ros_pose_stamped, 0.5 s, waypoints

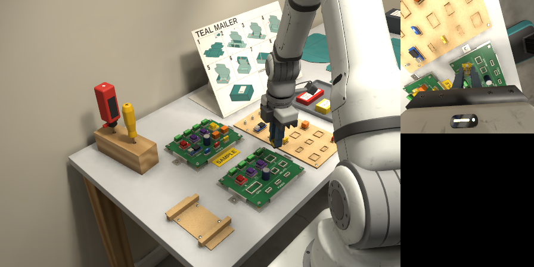R 431 -301 75, 0 0 -100, -92 39 0, 15. Base. Camera -37 409 715, 59 -55 -59, -70 -71 -4
pose: {position: {x: 0.4309, y: -0.3015, z: 0.0748}, orientation: {x: 0.552, y: -0.834, z: 0.003, w: 0.000}}
gripper: {position: 0.0150}
base: {forward: 0.0000, left: 0.0000, turn_left: 0.000}

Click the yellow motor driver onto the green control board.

pose: {position: {x: 0.4349, y: -0.2854, z: 0.0471}, orientation: {x: 0.706, y: -0.708, z: -0.001, w: 0.002}}
gripper: {position: 0.0000}
